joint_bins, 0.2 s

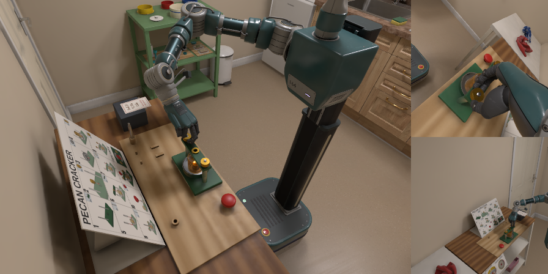R joints 99 42 -108 93 -48 63 107, 499 -63 131, 0 -1 -100, -33 94 -1, 22, tips 14 27 124, 24 64 125, 6 66 125, -10 42 56, -22 42 51. Torso joints 720. Base. Camera 729 528 746, -32 -64 -70, -90 44 2

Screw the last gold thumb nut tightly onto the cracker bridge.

148 140 104 157 104 77 204 20 128 128 128 128 128 128 128 128 128 128 128 128 128 128 128 128 128 128 128
